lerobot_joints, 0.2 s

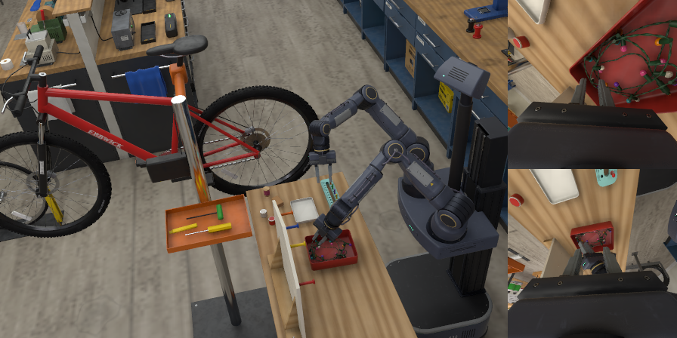R joints 22 37 57 78 -29 75 -46, 520 -90 259, 7 42 -90, -99 17 0, 40. L joints 127 -71 107 92 81 49 0, 599 73 71, 42 -20 -88, -57 70 -43, 22. Torso joints 466. Camera 891 1616 1796, -4 -77 -63, -98 15 -13
{"right_j1.pos": 21.7, "right_j2.pos": 36.7, "right_j3.pos": 57.3, "right_j4.pos": 78.3, "right_j5.pos": -28.9, "right_j6.pos": 74.8, "right_j7.pos": -46.5, "right_grip.pos": 36, "left_j1.pos": 126.7, "left_j2.pos": -70.8, "left_j3.pos": 107.2, "left_j4.pos": 91.7, "left_j5.pos": 80.7, "left_j6.pos": 48.9, "left_j7.pos": -0.4, "left_grip.pos": 20, "t1.pos": 466.4}

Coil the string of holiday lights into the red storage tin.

{"right_j1.pos": 21.7, "right_j2.pos": 36.6, "right_j3.pos": 57.3, "right_j4.pos": 78.3, "right_j5.pos": -28.9, "right_j6.pos": 74.8, "right_j7.pos": -46.4, "right_grip.pos": 36, "left_j1.pos": 123.3, "left_j2.pos": -65.5, "left_j3.pos": 103.2, "left_j4.pos": 94.6, "left_j5.pos": 77.3, "left_j6.pos": 51.4, "left_j7.pos": -0.4, "left_grip.pos": 20, "t1.pos": 466.4}
